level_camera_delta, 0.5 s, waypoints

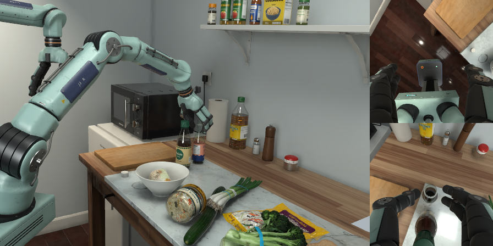R 78 379 1508, 35 85 39, 75 0 -66, 51, tips 0 -37 177, 15 36 178, -15 36 178. L -494 241 1383, 0 100 0, 98 0 -20, 152, tips 0 92 177, 15 -91 178, -15 -91 178. Camera 554, 1 24 97, 100 -5 0

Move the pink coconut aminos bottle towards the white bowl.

R504508503501500500487t500509499i500492499m500492499 L500500500
